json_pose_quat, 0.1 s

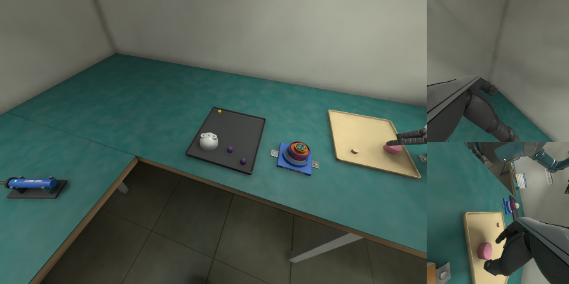R 589 -491 42, 47 12 -88, -21 98 2, 28, tips 15 17 125, 15 76 125, 6 44 74. L 531 153 432, 69 -45 -56, -57 -82 -4, 96, tips 15 12 123, 21 -106 124, 4 -106 125. Base. Camera 215 8 406, 66 7 -75, 10 -99 0
{"right": {"position": [0.589, -0.491, 0.042], "rotation": [0.246, -0.101, 0.963, 0.034], "gripper": 0.028, "thumb": [0.015, 0.017, 0.125], "index": [0.015, 0.076, 0.125], "middle": [0.006, 0.044, 0.074]}, "left": {"position": [0.531, 0.153, 0.432], "rotation": [0.124, 0.842, -0.271, 0.450], "gripper": 0.096, "thumb": [0.015, 0.012, 0.123], "index": [0.021, -0.106, 0.124], "middle": [0.004, -0.106, 0.125]}, "base": [0.000, 0.000, 0.000]}

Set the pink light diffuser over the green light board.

{"right": {"position": [0.589, -0.491, 0.037]}}
